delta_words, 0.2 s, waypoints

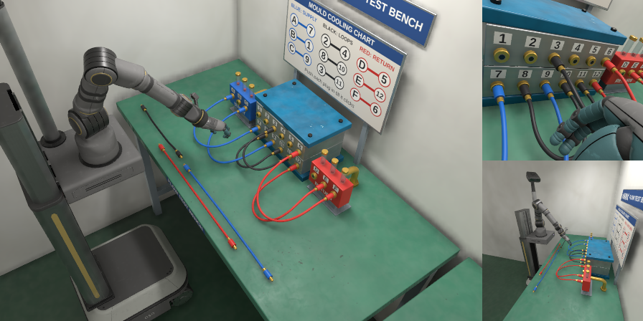R -84 1059 1163, 8 92 38, 96 4 -29, 27, tips 13 19 105, 20 59 106, 5 59 105. Base. Camera 1190, 0 72 69, 100 0 0

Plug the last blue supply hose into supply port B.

R left 25 down 14 near 19 ccw 11 tipright 1 close 1t500500500m500500500 B500500500
